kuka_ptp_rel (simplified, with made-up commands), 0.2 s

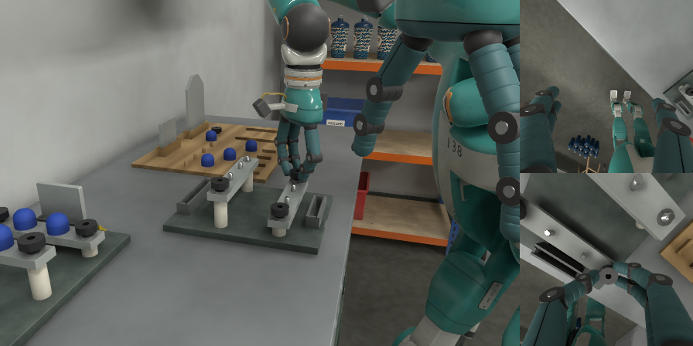R joints 120 67 -105 126 98 -66 168, 379 -165 915, -1 -2 -100, 1 -100 2, 18, tips 0 -17 144, 12 17 146, -12 18 146. L joints 134 69 -106 92 -61 84 -47, 507 232 1076, 0 0 -100, 0 -100 0, 126, tips 0 75 145, 12 -74 147, -12 -74 147. Torso joints 450. Base. Camera 736 435 1180, -40 -84 -36, -91 42 2

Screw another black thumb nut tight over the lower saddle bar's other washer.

R: PTP_REL {A1 0.00, A2 1.10, A3 0.44, A4 1.03, A5 -0.76, A6 0.31, A7 -3.31}
R: GRIP(4.4)
R: SET_thumb({thumb_x 0.0, thumb_y -17.0, thumb_z 8.0})
R: SET_index({index_x 0.0, index_y 11.1, index_z 4.1})
R: SET_middle({middle_x 0.0, middle_y 13.9, middle_z 5.9})
L: PTP_REL {A1 0.04, A2 0.04, A3 0.00, A4 0.10, A5 -0.01, A6 0.00, A7 0.06}
